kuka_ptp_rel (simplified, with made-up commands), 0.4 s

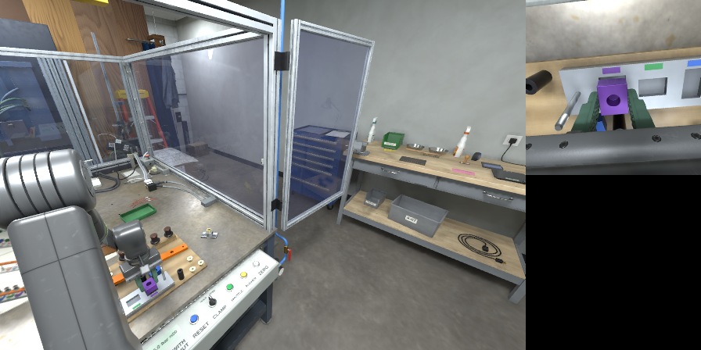R joints 10 41 92 0 47 -10, 515 -149 59, -1 0 -100, 0 100 0, 35. Torso joints 432. Base. Camera -106 -69 707, 61 -67 -42, -74 -67 0

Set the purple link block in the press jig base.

PTP_REL {A1 -0.03, A2 1.06, A3 0.27, A4 0.00, A5 -1.35, A6 0.03}
GRIP(25.0)
